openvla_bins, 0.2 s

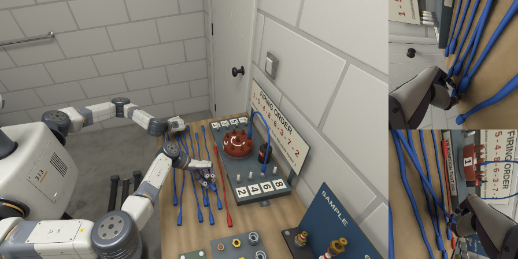R 64 221 825, 42 90 11, 84 -43 35, 2, tips 16 35 124, 16 59 126, 7 45 63, -10 43 56, -22 42 51. L -93 -1 1132, -12 11 99, -95 26 -14, 10, tips 15 -29 124, 15 -64 125, 6 -44 74, -10 -40 66, -21 -40 59. Base. Camera 1580, -10 -74 -67

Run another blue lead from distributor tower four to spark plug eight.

128 128 128 128 128 128 0 128 128 128 128 128 128 128 128 128 128 128 128 128 128 128 128 128 128 128 128 128 13 128 126 128 128 130 128 128 128 128 128 128 128 128 128 128 128 128 128
